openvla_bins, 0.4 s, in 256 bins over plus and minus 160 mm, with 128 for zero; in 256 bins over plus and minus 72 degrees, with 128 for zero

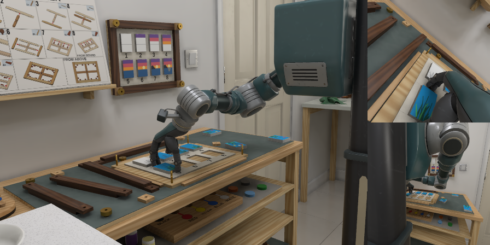R -51 127 1020, 4 98 18, -72 -10 68, 76, tips 15 1 125, 24 92 125, 6 92 125, -10 43 56, -22 42 51. Base. Camera 357, -4 -98 -19

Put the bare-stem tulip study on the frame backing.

128 123 127 128 128 128 206 128 129 128 128 128 128 128 130 128 128 128 128 128 128 128 128 128 128
